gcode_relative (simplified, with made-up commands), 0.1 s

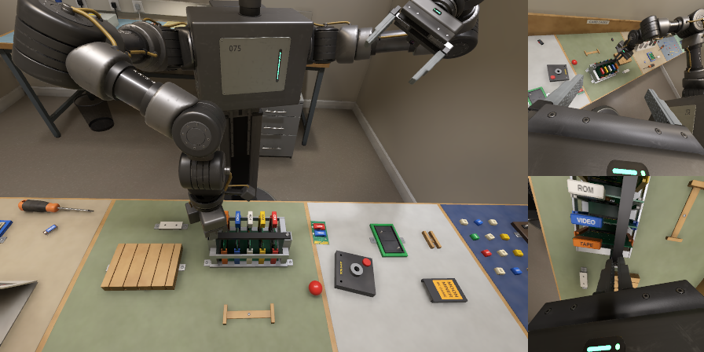R 543 -212 119, 0 0 -100, 99 12 0, 8. L 452 198 471, 26 -77 -58, -79 -51 33, 110. Base. Camera 873 -222 639, -66 26 -71, 29 95 7

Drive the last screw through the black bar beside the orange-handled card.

T1 G91 G1 X0.0 Y0.0 Z0.0 A0.0 B0.0 C-12.4 S0.0
